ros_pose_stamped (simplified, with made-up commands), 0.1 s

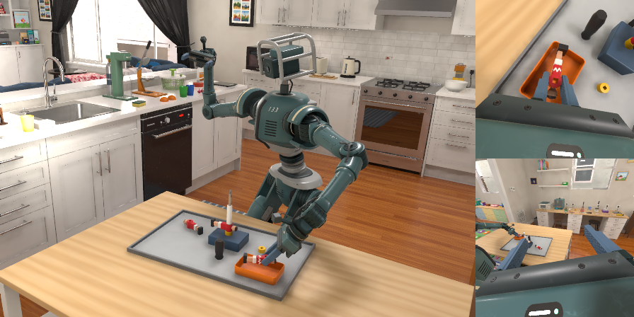R 298 -359 557, 67 73 -7, 73 -65 21, 110. L 465 580 60, 54 -35 -77, -55 -83 0, 22. Base. Camera 1136 1557 792, -47 -82 -32, -87 48 4
right_pose: {position: {x: 0.2980, y: -0.3588, z: 0.5568}, orientation: {x: -0.634, y: -0.364, z: -0.650, w: 0.206}}
right_gripper: {position: 0.1100}
left_pose: {position: {x: 0.4653, y: 0.5799, z: 0.0602}, orientation: {x: 0.900, y: -0.271, z: 0.328, w: 0.098}}
left_gripper: {position: 0.0224}
base: {forward: 0.0000, left: 0.0000, turn_left: 0.000}

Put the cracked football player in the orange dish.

right_pose: {position: {x: 0.2980, y: -0.3587, z: 0.5568}, orientation: {x: -0.634, y: -0.364, z: -0.650, w: 0.206}}
left_pose: {position: {x: 0.4645, y: 0.5795, z: 0.0392}, orientation: {x: 0.900, y: -0.273, z: 0.326, w: 0.097}}
left_gripper: {position: 0.0189}
base: {forward: -0.0002, left: 0.0000, turn_left: 0.000}
